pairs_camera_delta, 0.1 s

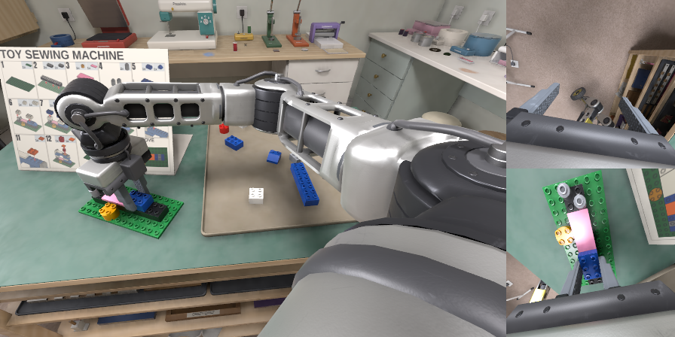R -243 62 465, 0 74 67, 31 -64 70, 30. L -512 376 2, 0 74 67, -5 -67 74, 110. Base. Head -47 42. Camera 404, 0 -74 -67

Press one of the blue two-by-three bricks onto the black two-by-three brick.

R: position x=+0 y=+10 z=+9 rotation rx=-0.1 ry=+0.2 rz=-0.1 grip=-30 | L: position x=+0 y=+0 z=+1 rotation rx=-0.1 ry=+0.0 rz=+0.0 | base forward=+0 left=+0 turn_left=+0.0
